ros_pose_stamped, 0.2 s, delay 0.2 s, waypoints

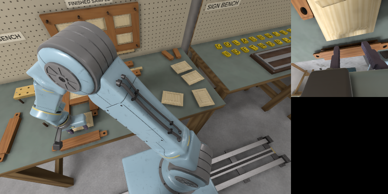R 347 390 42, 0 0 -100, 1 -100 0, 51. Base. Camera 10 162 635, 56 -19 -80, -31 -95 0
pose: {position: {x: 0.3468, y: 0.3899, z: 0.0423}, orientation: {x: 1.000, y: 0.003, z: -0.001, w: 0.000}}
gripper: {position: 0.0507}
base: {forward: 0.0000, left: 0.0000, turn_left: 0.000}

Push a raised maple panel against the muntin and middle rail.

pose: {position: {x: 0.3478, y: 0.3905, z: 0.0330}, orientation: {x: 1.000, y: 0.001, z: -0.003, w: 0.001}}
base: {forward: 0.0000, left: 0.0006, turn_left: 0.000}
